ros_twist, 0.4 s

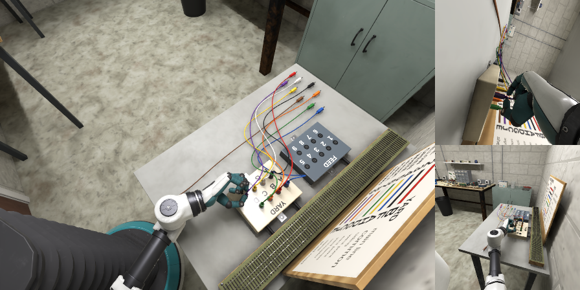R 475 -445 71, 22 -93 -29, 97 17 17, 1, tips 17 35 107, 18 59 107, 7 43 71, -10 41 61, -22 39 56. Base. Camera 292 -471 694, 40 25 -88, 45 -89 -5

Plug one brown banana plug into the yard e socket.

twist: {linear: {x: -0.011, y: 0.073, z: 0.035}, angular: {x: 0.39, y: 0.27, z: 0.16}}
gripper: {position: 0.005}
thumb: {thumb_x: -0.001, thumb_y: 0.001, thumb_z: -0.003}
index: {index_x: 0.000, index_y: 0.000, index_z: 0.000}
middle: {middle_x: 0.000, middle_y: 0.000, middle_z: 0.000}
ring: {ring_x: 0.000, ring_y: -0.001, ring_z: 0.006}
little: {little_x: -0.001, little_y: -0.001, little_z: 0.007}
cmd_vel: {linear: {x: 0.000, y: 0.000}, angular: {z: 0.000}}
